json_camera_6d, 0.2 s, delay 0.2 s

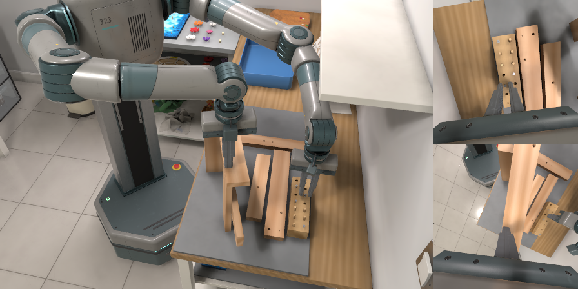R 31 47 990, 2 70 71, 99 -8 6, 0. L 285 151 1186, 1 70 71, -98 -14 15, 17. Base. Camera 1818, -1 -71 -71
{"right": {"position": [0.031, 0.047, 0.990], "rotation": [-0.099, -0.708, 0.699, 0.995, -0.081, 0.058], "gripper": 0.000}, "left": {"position": [0.285, 0.151, 1.186], "rotation": [-0.202, 0.697, -0.688, -0.979, -0.135, 0.151], "gripper": 0.017}, "base": [0.000, 0.000, 0.000]}

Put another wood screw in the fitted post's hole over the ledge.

{"right": {"position": [0.031, 0.060, 1.004], "rotation": [-0.099, -0.709, 0.698, 0.995, -0.079, 0.061], "gripper": 0.000}, "left": {"position": [0.286, 0.156, 1.190], "rotation": [-0.203, 0.697, -0.688, -0.979, -0.136, 0.151], "gripper": 0.017}, "base": [0.000, 0.000, 0.000]}
